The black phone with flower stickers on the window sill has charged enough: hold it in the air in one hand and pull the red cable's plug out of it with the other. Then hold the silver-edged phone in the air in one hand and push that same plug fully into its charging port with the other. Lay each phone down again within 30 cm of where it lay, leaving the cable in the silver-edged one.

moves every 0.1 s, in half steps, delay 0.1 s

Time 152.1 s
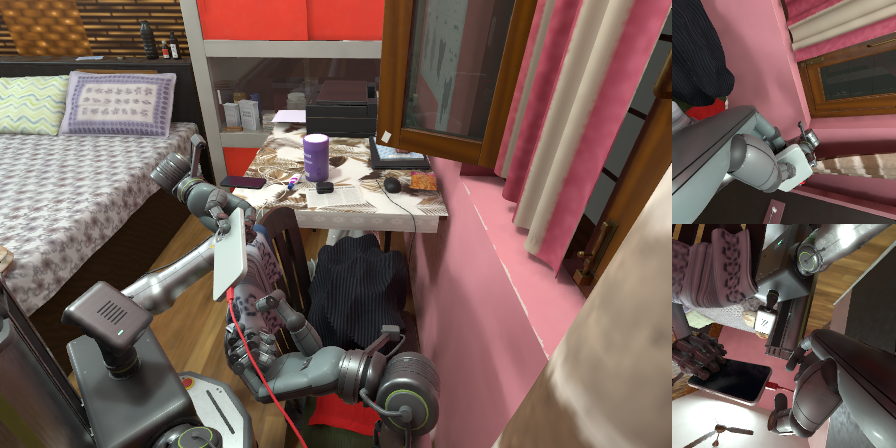C533 R465598344430444544436577495024t520527628i520585629m507551588r488548579l475546571e509680288 L454590384528488405418446483004t518459648i525436649m504438650r485441645l467440630e427654472

hold
hold
hold
hold
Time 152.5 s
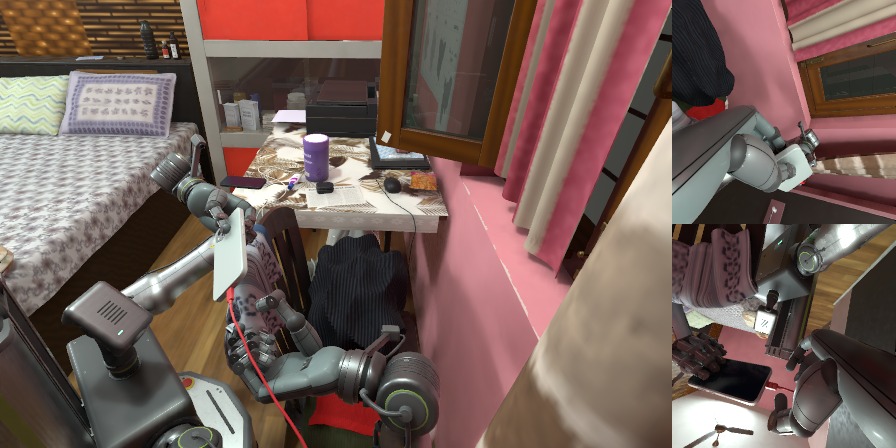C533 R465598344430444544436577495024t520527628i520585629m507551588r488548579l475546571e509680288 L454590384528488405418446483004t518459648i525436649m504438650r485441645l467440630e427654472

hold
hold
hold
hold
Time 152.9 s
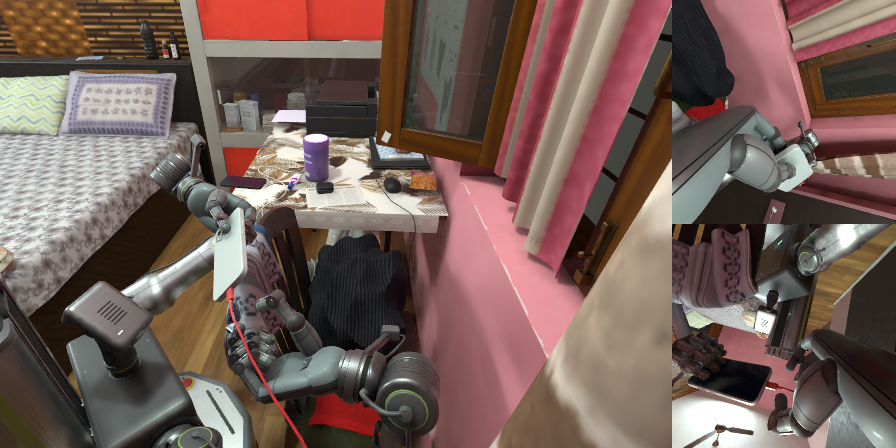C533 R465598344429444544436577495024t520527628i520585629m507551588r488548579l475546571e509680288 L454590384528488405418446483004t518459648i525436649m504438650r485441645l467440630e427654472

hold
hold
Lm501512494r501506497
hold
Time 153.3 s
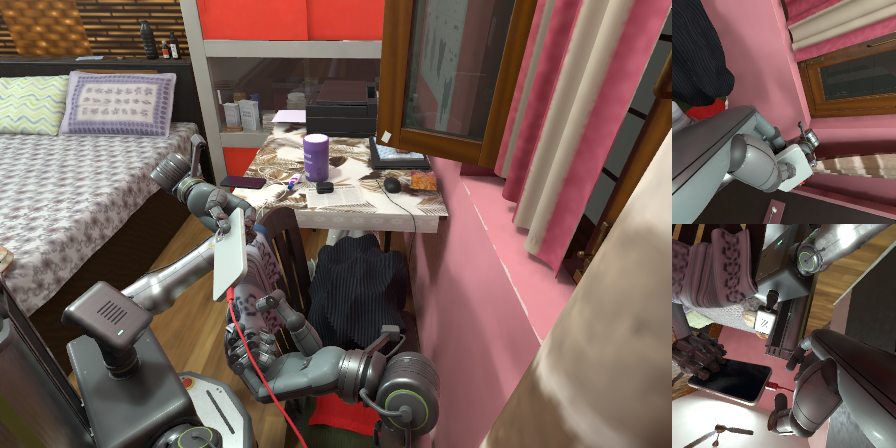C533 R465598344429444544436577495024t520527628i520585629m507551588r488548579l475546571e509680288 L454590384528488405418446483004t518459648i525436649m504438650r485441645l467440630e427654472

hold
hold
hold
hold
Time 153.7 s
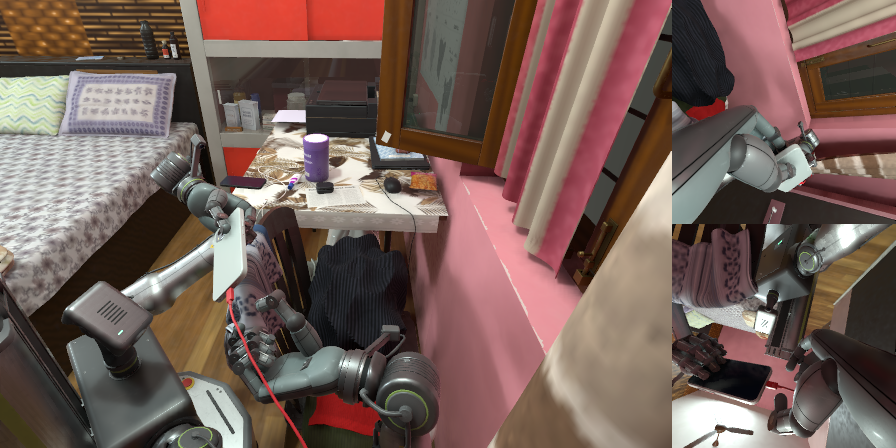C533 R465598344429444544436577495024t520527628i520585629m507551588r488548579l475546571e509680288 L454590384528488405418446483004t518459648i525436649m504438650r484442644l467440630e427654472

hold
hold
hold
hold
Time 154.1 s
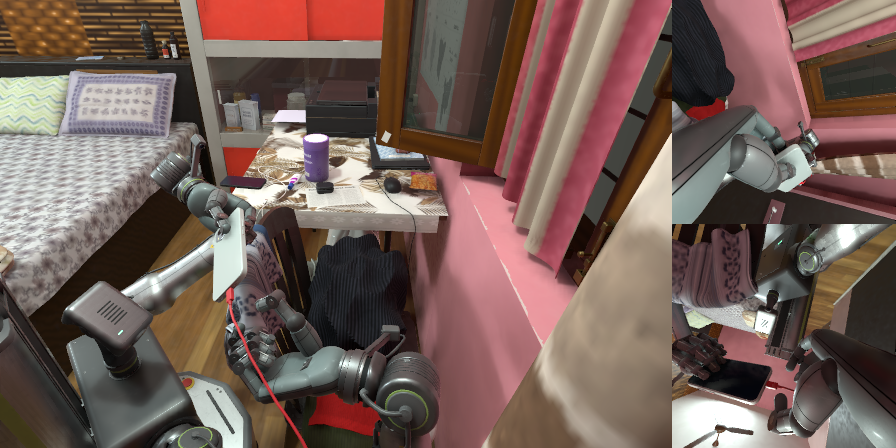C533 R465598344429444544436577495024t520527628i520585629m507551588r488548579l475546571e509680288 L454590384528488405418446483004t518459648i525436649m504438650r484442644l467440630e427654472

Rt500498504i500504506m500500505
Rt501488515i501516517m499502524
Rt502473520i505530519m498526550
Rt500466514i507532511m500564553
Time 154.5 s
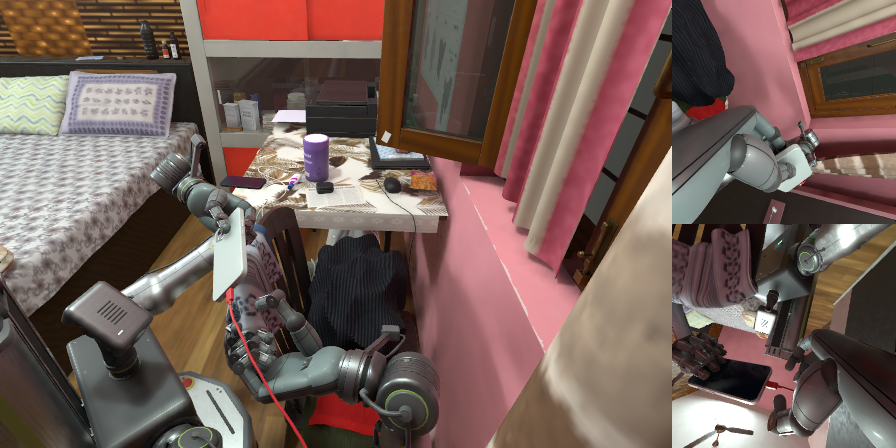C533 R465598344430444544436577495030t520523634i519591638m507551596r488548579l475546571e509680288 L454590384528488405418446483004t518459648i525436649m504438650r484442644l467440630e427654472

Rt499473504i506518503m501562535
Rt497486499i504505500m502547511
Ri502503499m501521500
hold
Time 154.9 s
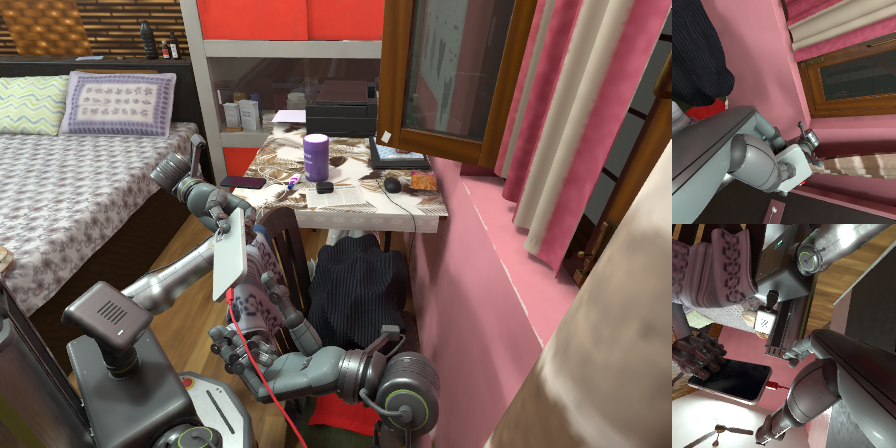C533 R465598344429444544436577495112t520489647i527621649m507615650r488548579l475546571e509680288 L454590384528488405418446483004t518459648i525436649m504438650r484442644l467440630e427654472

R497498501501500498500t499503501i501499500m500498500 L496498500
R492500508506496501500t500506501i501493501m500491500 L494500499500502500500
R486504516513490501500t500509501i500489501m500488500 L491502496500504500500
R479508528522480501500t500511500i500489500m500489500 L486504492501506498500
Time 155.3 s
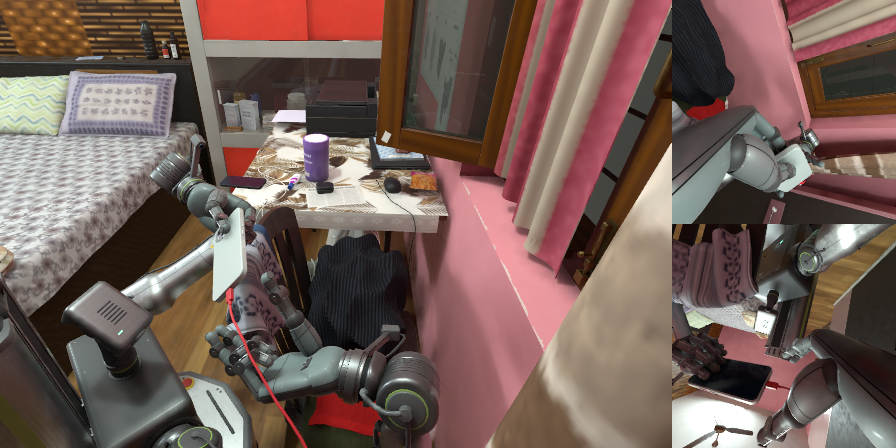C533 R465598344429444543436577496112t518490648i528620649m507620649r488548579l475546571e509680288 L454590384528488405418446483004t518459648i525436649m504438650r484442644l467440630e427654472

R474512534528474501500t500509500i500496500m500495500 L483506488501506498500
R469514541530470500500t500503500i500497500m500496500 L482508487501508498500
R468514543532470501500t500501500i500499500m500499500 L482508487500508500500
R470514543532468501500t500505500i500496500m500497500r500500499l500500499 L482508487500508500500
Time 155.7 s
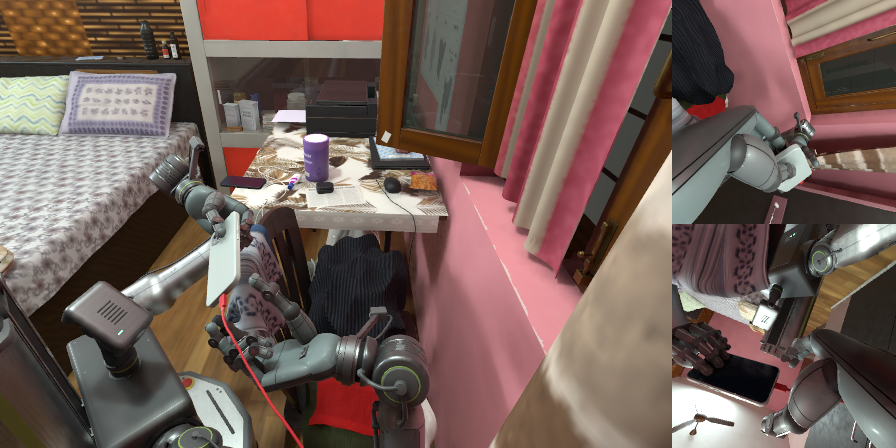C533 R461599348425439526436577498091t518502648i528611649m507610649r488548579l475546571e515684296 L452592382525488404417446485004t518459648i525436649m504438650r484442644l467440630e428654472

R470512543535468500500t500501500i500500499m500499500r499500500l501500500 L482508487500508500500
R468512543535468500500t500502500i500499500m500498500 L482510487501508498500
R464508541533470499500t500499500i500501500m500501500l500500501 L482510487501508498500
R457498533525478498500 L481510485501508498500
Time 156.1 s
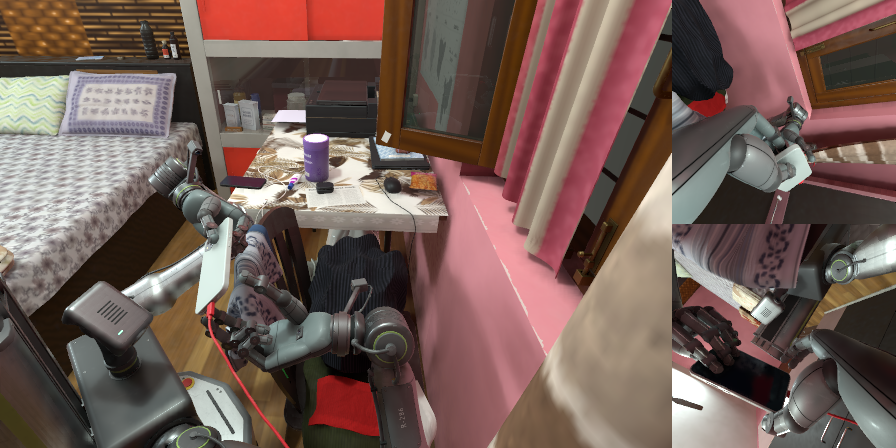C533 R457602354423436501436577501087t518503648i528609649m507608649r488548578l475546571e524688316 L449593380521489403417446488004t518459648i525436649m504438650r484442644l467440630e428655471

R449488521518488499500 L482508486500508500500
R448484508r501500500 L484508486500508500500
R456484500504502500500 L485506489
R472490499
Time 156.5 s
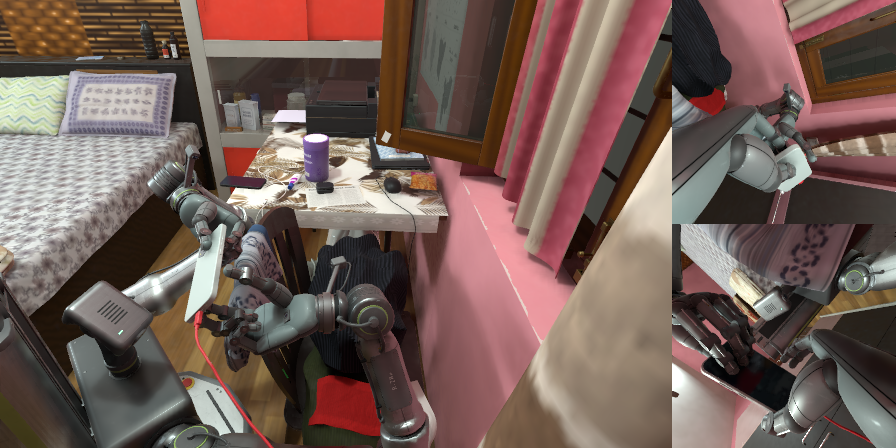C533 R450601357424437486436577504088t518503648i528609649m507609649r488548579l474546571e527688331 L446595378517489402416447492004t518459648i525436649m504438650r484442644l467440630e429656471

R485494500 L493500497500502500500
hold
hold
hold
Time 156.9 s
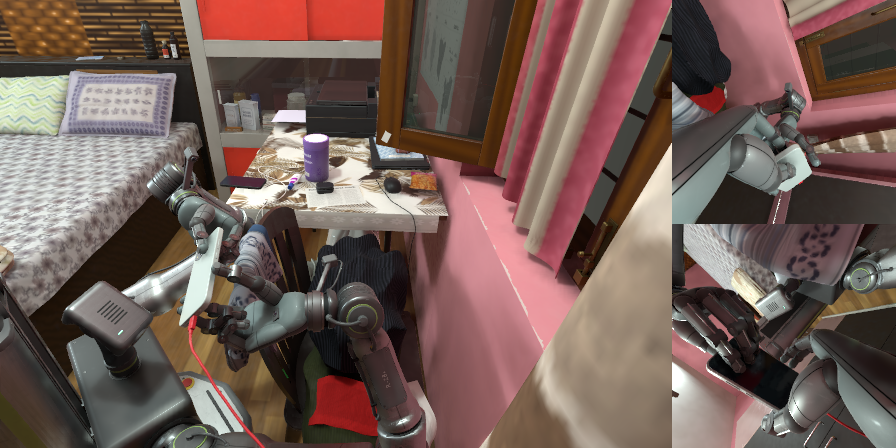C533 R447600357423437486436577506088t518503648i528609649m507609649r489548579l474546571e527687332 L445596377515490402416447493004t518459648i525436649m504438650r484442644l467440630e429657471

Lt499463483i498522490m502513493
hold
Rt500502500i500497500m500497500
R496498500t500504500i500495500m500495500 Li495522489m500511494r502506497
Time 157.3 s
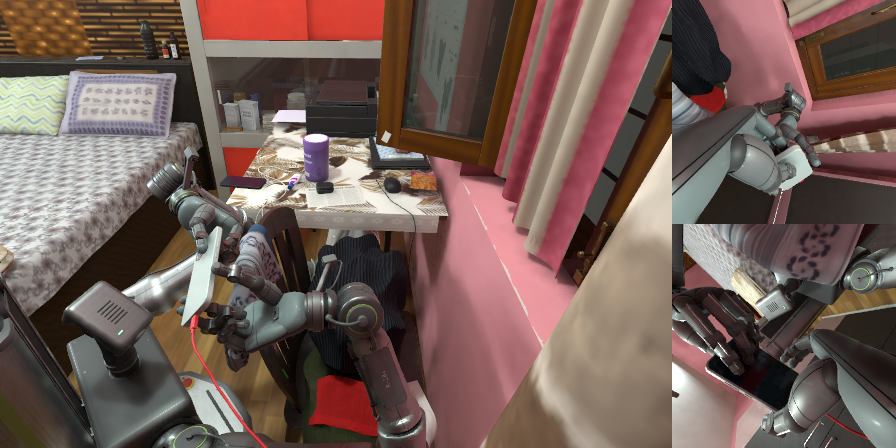C533 R447600357423437486436577506088t518503648i528609649m507609649r489548579l474546571e527686332 L445596377515490402416447493004t518460648i528437649m506438650r484441645l467440630e429657471

R496498500499500502500
Rt500504500i500495500m500495500
Rt500504500i500495500m500495500 Lt500461483i499520491r501505498
Ri500501500m501500500
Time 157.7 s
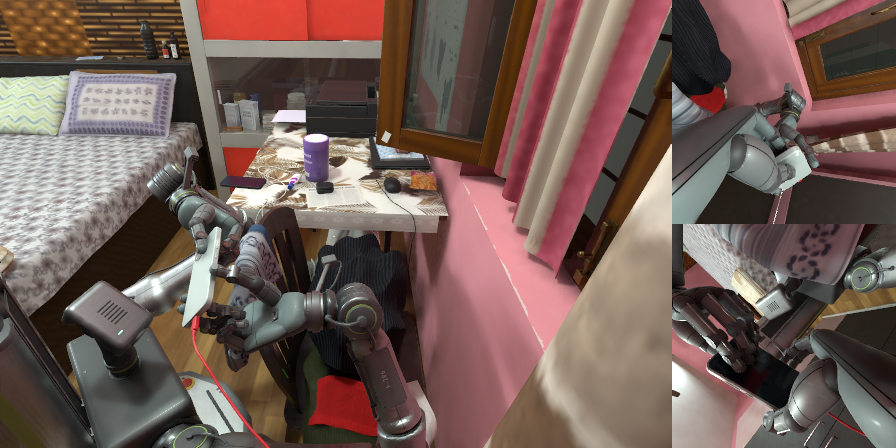C533 R447600357424437486436576505079t518507648i528604649m507604649r489548579l474546571e527687331 L445596377515490402416447493004t517460648i523437649m505439650r485441644l467440630e429657471

Rt500504500i500501500
Rt500509500i500494500m500495499r500500499l501500499
Rt501523498i499486500m500486498r500500497l501500497
Rt502536494i499479499m499479497r500500496 Lt500476492i499513495m501507497r501503498
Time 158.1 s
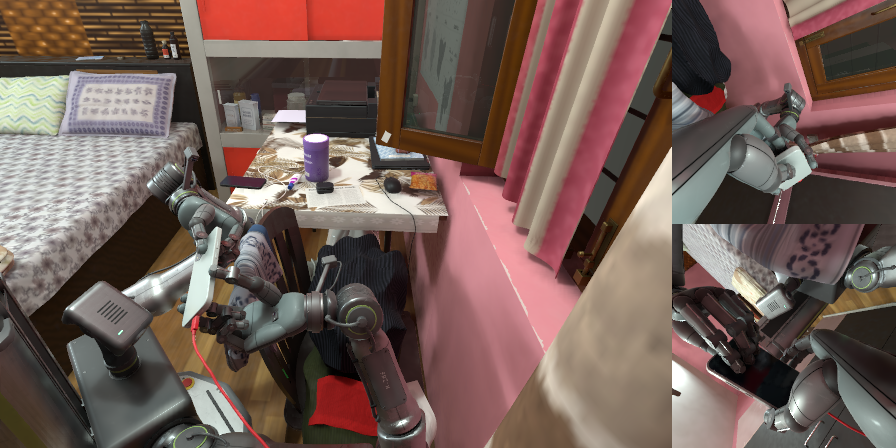C533 R447600357424436486435576505075t518511648i528604649m508604649r489548579l475546571e527687331 L445596377515490402416447493004t517460648i525437649m505438650r485441645l467440630e429657471

Rt502537494l501500497 Lt500496499i500502499m500501499r500501500
Rt502539493i499479498m499480496r500500496l501501497 Lt500501500i500499500m500499500r500499500l500499500
Rm500480496l501501497
Rr500500497l500501497 Li500499500m500499500r500499500l500498500
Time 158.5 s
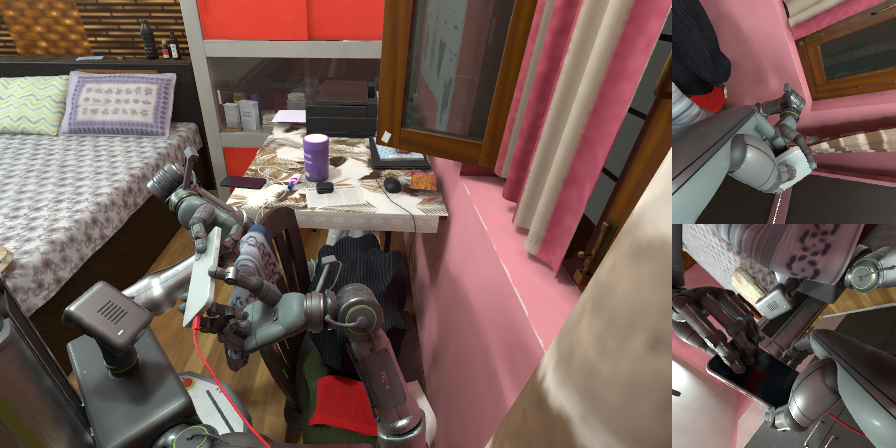C533 R447600357424437486435576505072t518512648i528602649m507601649r489548574l475547567e527687331 L445596377515490402416447493007t517462649i525436649m505437650r485440645l467440630e429657471

Rr499500497l500500497 Lt500500499i500499500m500499500r500498500l500498500
Lt500503500i500496500m500496500r500495500l500495500
Rr500501497l500501497 Lt500505500i500490500m500491499r500491499l500490500
Lt500507500i500488500m500486499r501489500l499486500
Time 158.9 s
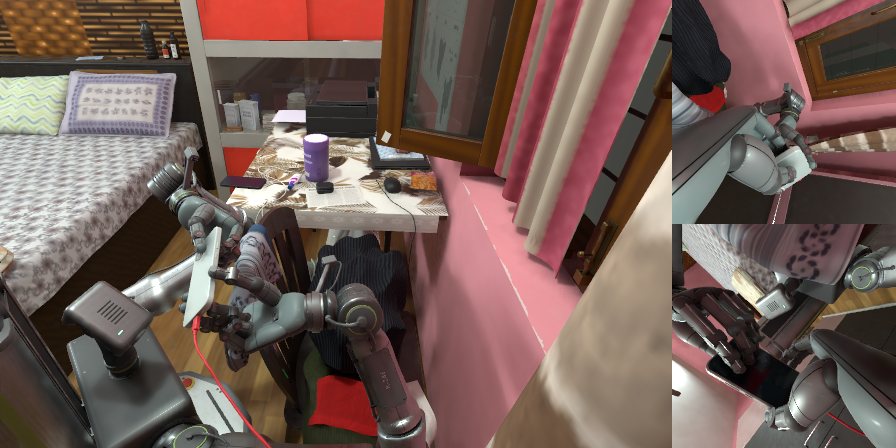C533 R447600357424437486435576505072t518512648i528601649m508601649r488547571l475547564e527687331 L445596377515489402416447493011t517463648i525434649m505435650r485438645l467437630e429657471

L497500501t500504500r500491500l500490500
Rr499501498l500501499 Lt500501500i500496500m500494500r500491500l501492500
Lt501498500l500494500
Lr500496500
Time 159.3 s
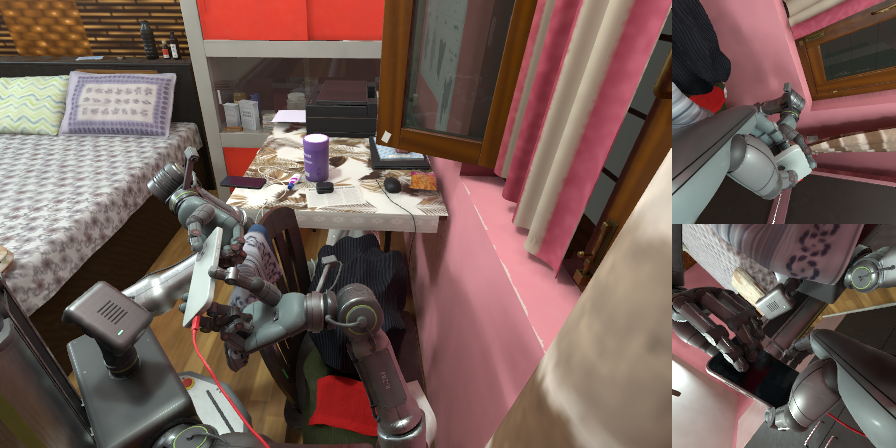C533 R447600357424437486435576505072t518512648i528601649m508601649r489548568l475549561e527687331 L445596377515489402416447493029t517469648i525422649m505422649r485426644l467424630e429657471

Rt503538492r500502499l500501499
hold
hold
hold
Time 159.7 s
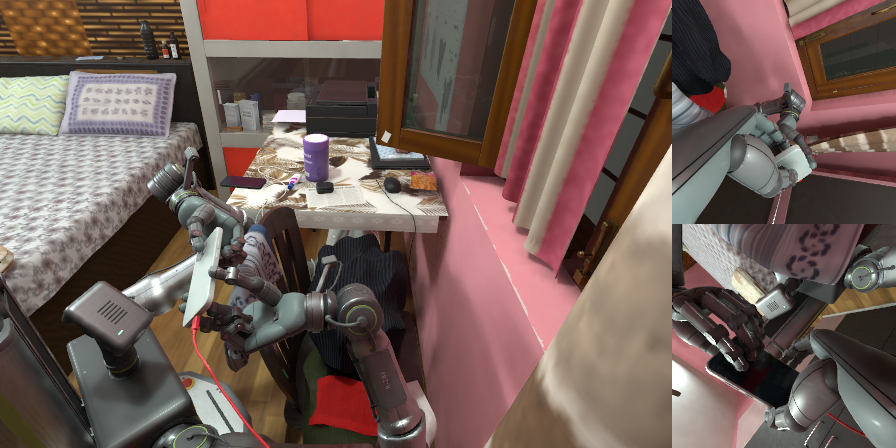C533 R447600357424436486435576505072t518512648i528602649m508601649r488550567l474550560e527687331 L445596377515489402416447493027t518467648i525422649m505422649r485422644l467419630e429657471

hold
hold
R499500488 L496498509t500501500i500498500m500498500r500498500l500498500
R501502474 L494500517t500505500i500495500m500495500r500494500l500494500
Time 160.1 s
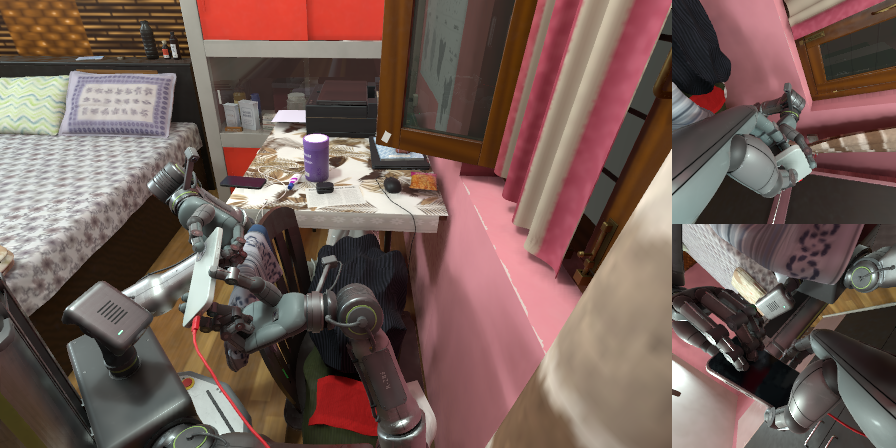C533 R447600357424437486435576505072t518512648i528602649m508601649r488551567l474550560e527687331 L445596377515489402416446493027t518467648i525422649m505422649r485422644l467419630e429657471

R502504455 L491500529i500495500m500495500
R503504444 L491502535t500504500i500496500
R504506438 L489502539
R506504443 L487500538503500499500
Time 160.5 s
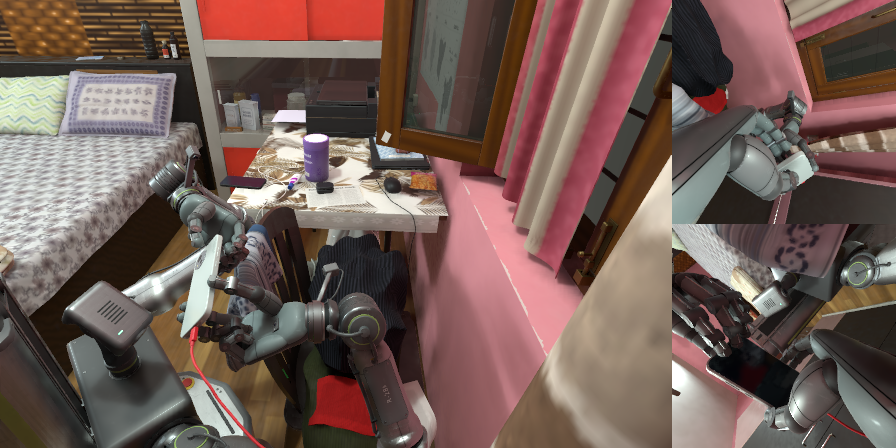C533 R447601352424436487435576505072t518512648i528602649m508601649r488551567l474550560e525687322 L445596381515489402416446493036t518471648i525417649m505417649r485416644l467414630e429657474

R518492464499502508500 L482492536502498501500
R533474491495504515500 L472482533503498503500
R553456513489508524500 L458468536502496505500
R570444525486510531500 L445460541504494506500
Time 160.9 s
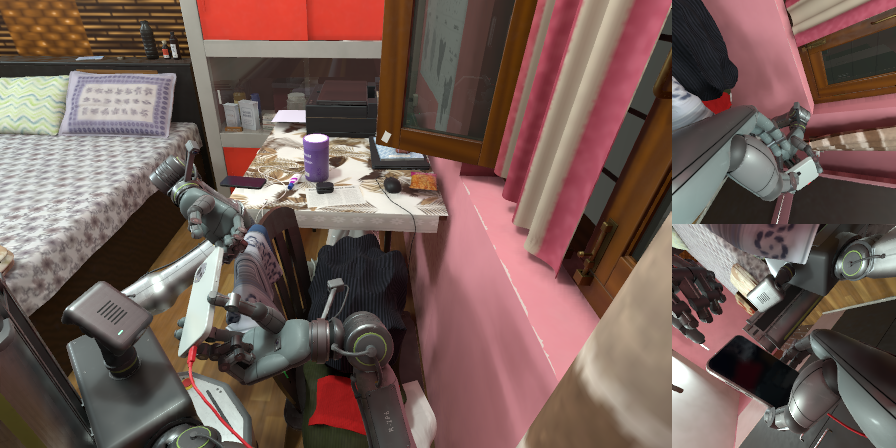C533 R450600345426434488433574505072t518512648i528602649m508601649r488551567l474550560e522687309 L443596387516490402416446492037t518472648i525416649m505417649r485416644l467414630e426656480

R583436530484512537500 L434456545504494506500
R591436532482514540500 L429456547503494508500
R595438532482514540500 L427458551503494508500
R598442531481514542500 L424462552501494507500
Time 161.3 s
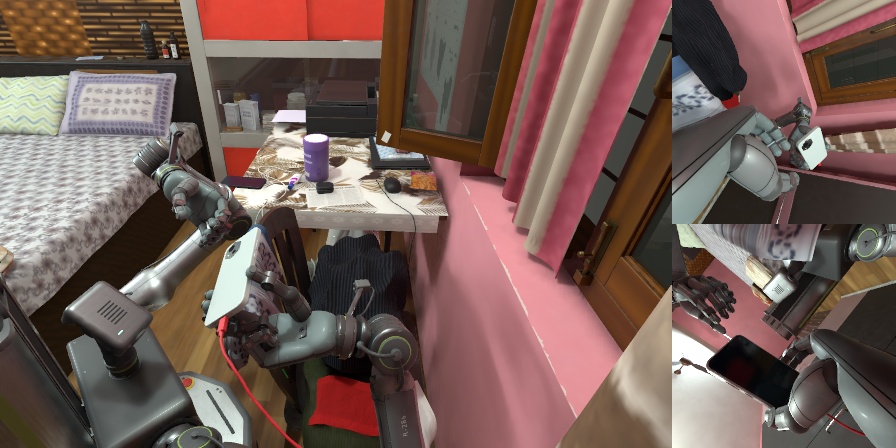C533 R463591350439421498421561504072t518512648i528602649m508601649r488551567l474550560e522689309 L434589394519493402419443488037t518472648i525416649m505417649r485416644l467414630e416647486

R601446528481514542500 L425466554501494507500
R602450526481512542500 L425472556502494505500
R603452524483512543500 L426476557500494504500
R604456522483512543500 L428482562499496506500
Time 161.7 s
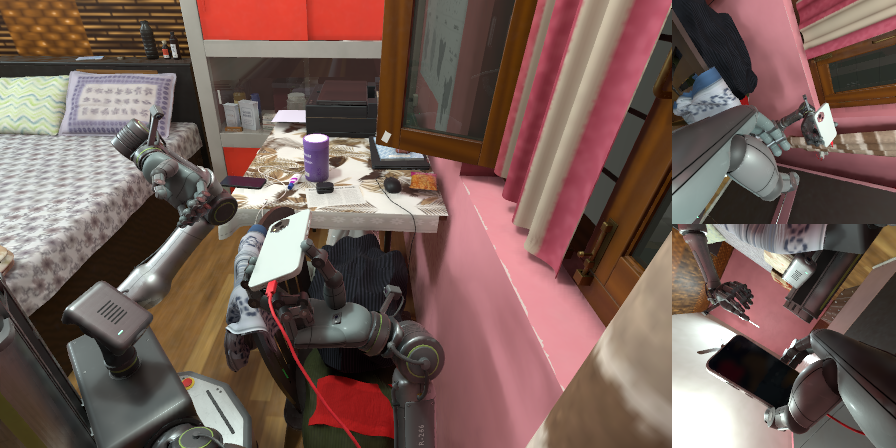C533 R481582354458410511410542505072t518512648i528602649m508601649r488551567l474550560e522691307 L423584402523495403422440484037t518472648i525416649m505417649r485416644l467414630e405639494

R604460522483512543500 L429488565499496506500
R605464520483512543500 L432494568499496506500
R603466520483512543500 L438502571498496505500
R602470517483512543500 L442508575498498505500
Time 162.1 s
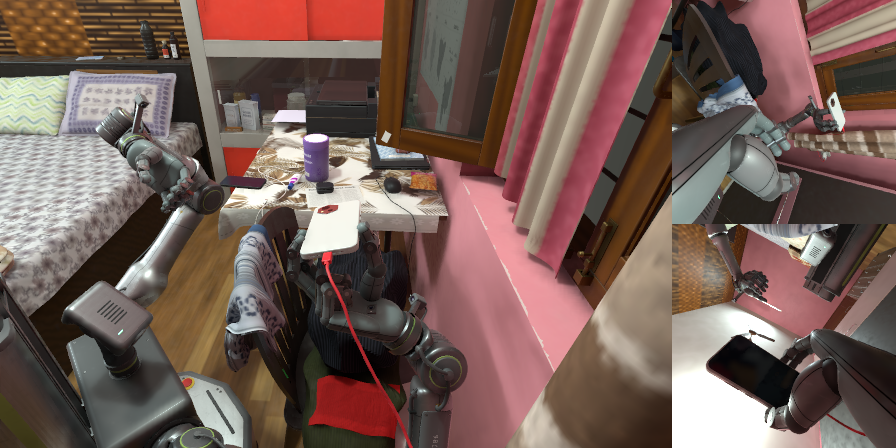C533 R499575358482404522403521508072t518512648i529601649m508601649r488551567l474550560e521693305 L412582413526495404424437482037t518472648i525416649m505417649r485416644l467414630e393636503

R600472516483510543500 L450516578498498505500
R598476515483510543500 L458524580498498505500
R595478514483510543500 L466532581498498505500
R591480512483510543500 L475538581498498505500
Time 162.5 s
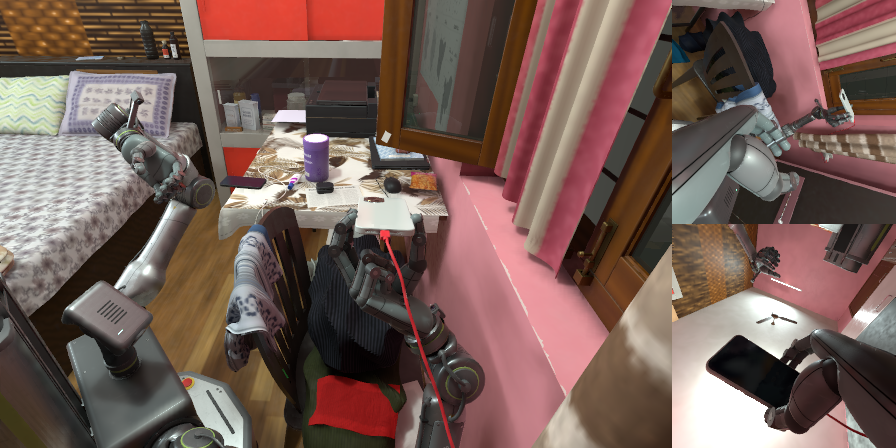C533 R517571361506405531401498513072t518512648i529601649m508601649r488551567l474550560e520693303 L405584425528495404427434482037t518472648i525416649m505417649r485416644l467414630e382639514

R585482510485510544500 L481542581498500505500
R581484510487510544500 L488546580498500505500
R576486507487510544500 L494550578495500506500
R571488508489510543500 L498552578495500506500
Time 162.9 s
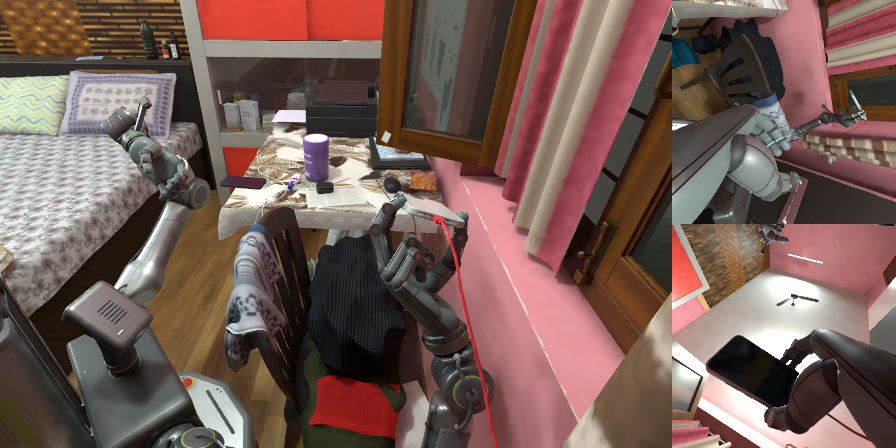C533 R533569363530412538405476520072t518512648i529601649m508601649r488551567l474550560e519693300 L402590438529494405429432483037t518472648i525416649m505417649r485416644l467414630e374647525

R565486503491508544500 L501554577493500506500
R559486500495508546500 L503556576493500506500
R550484496499508546500 L504560574492500508500
R542486495504508545500 L505560572491502509500
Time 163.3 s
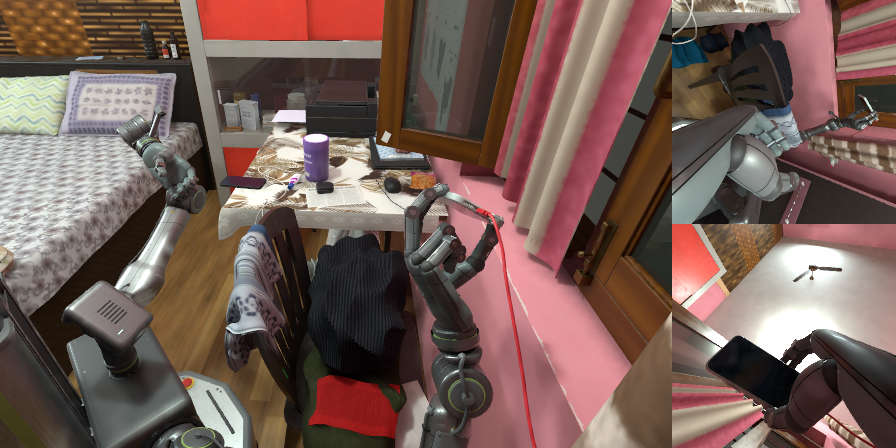C533 R545568364552425541414455525072t518512648i529601649m508601649r488551567l474550560e518691298 L402599450530491405431429485037t518472648i525416649m505417649r485416644l467414630e366659535

R534490498506506546500 L506562570489502510500
R528496501506506546500 L505560572488502512500
R525506509506506544500 L503562571485500513500
R523514512508506545500t504539493i498480498 L501562571483500514500
